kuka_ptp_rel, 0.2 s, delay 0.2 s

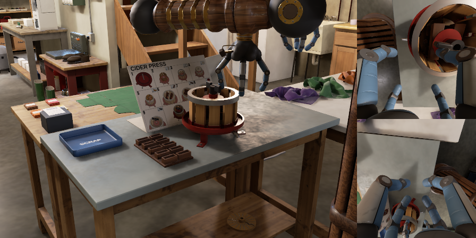R joints 82 91 -79 128 97 -98 -89, 497 -415 330, 0 0 -100, -71 70 0, 50, tips 0 -35 179, 35 0 179, 0 35 179, -35 0 179. L joints 21 86 -92 120 85 -90 -40, 496 -55 219, 1 0 -100, 75 66 1, 135, tips 0 77 179, 77 0 179, 0 -77 179, -77 0 179. Torso joints 402. Camera -432 1005 605, 73 -58 -35, -63 -78 -1

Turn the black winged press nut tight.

R: PTP_REL {A1 0.11, A2 -0.25, A3 -0.37, A4 -0.02, A5 -0.39, A6 0.15, A7 -0.19}
L: PTP_REL {A1 0.34, A2 -0.45, A3 0.17, A4 -4.80, A5 -0.08, A6 -0.10, A7 -0.65}
L: GRIP(134.4)
SET_torso({t1 3.0})
